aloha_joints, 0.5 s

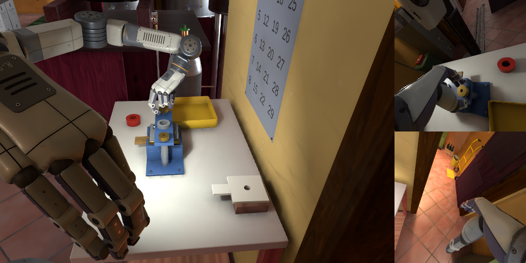R joints 97 13 -57 79 54 -106 52, 624 -35 399, 0 0 -100, 100 0 0, 96, tips 15 -12 123, 21 106 124, 4 106 125, -13 107 122, -28 104 102. L joints 100 83 -109 68 122 -108 -132, 371 576 127, 1 -1 -100, 49 87 0, 37, tips 15 -21 124, 24 -73 126, 6 -73 125, -10 -40 66, -21 -39 60. Torso joints 639. Base. Camera 785 -161 598, -30 77 -56, 92 38 3
[1.748, 1.444, -1.903, 1.191, 2.127, -1.880, -2.303, 0.39, 0.015, -0.021, 0.124, 0.024, -0.073, 0.126, 0.006, -0.073, 0.125, -0.010, -0.040, 0.066, -0.021, -0.039, 0.060, 1.685, 0.223, -0.989, 1.373, 0.950, -1.850, 0.903, 1.00, 0.015, -0.012, 0.123, 0.021, 0.106, 0.124, 0.004, 0.106, 0.125, -0.013, 0.107, 0.122, -0.028, 0.104, 0.102, 0.639, 0.000, 0.000, 0.000]

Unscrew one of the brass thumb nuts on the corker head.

[1.739, 1.364, -1.911, 1.257, 1.892, -2.019, -2.749, 0.24, 0.015, -0.028, 0.124, 0.024, -0.065, 0.125, 0.006, -0.064, 0.125, -0.010, -0.040, 0.066, -0.021, -0.039, 0.060, 1.681, 0.225, -0.990, 1.376, 0.949, -1.848, 0.905, 1.00, 0.015, -0.012, 0.123, 0.021, 0.106, 0.124, 0.004, 0.106, 0.125, -0.013, 0.107, 0.122, -0.028, 0.104, 0.102, 0.641, 0.000, 0.000, 0.000]
